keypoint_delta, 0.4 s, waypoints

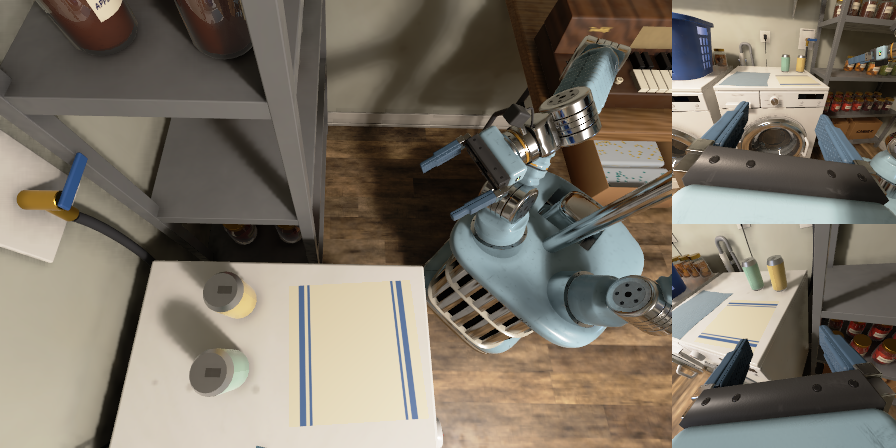R 191 507 271, -84 39 -37, -40 1 91, 94. L 621 536 -157, -99 7 15, 16 13 98, 94. Camera 645, 1 93 37, 100 -1 0

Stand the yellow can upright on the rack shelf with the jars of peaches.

R374505422498516510507515514 L500500500
